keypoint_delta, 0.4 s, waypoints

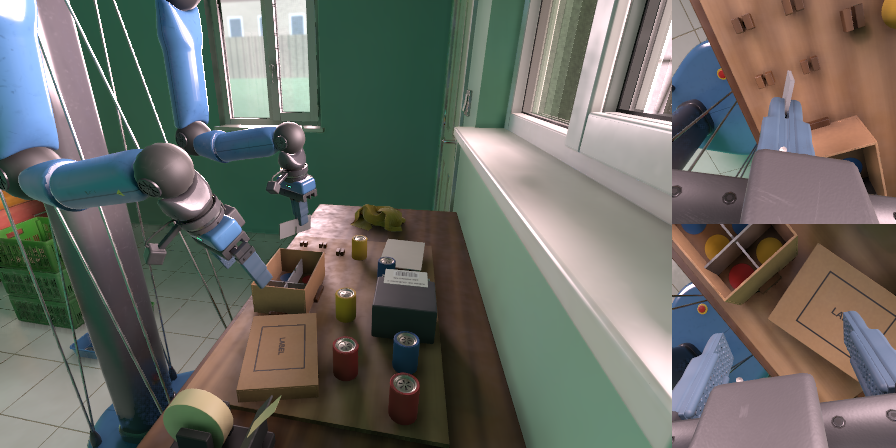R -166 313 554, 31 88 35, 74 0 -67, 94. L -97 353 890, 7 99 13, 75 3 -66, 1. Base. Camera 1282, 0 38 92, 100 1 0

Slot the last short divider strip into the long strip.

R500500500 L507487426493502476517503481 B500500500
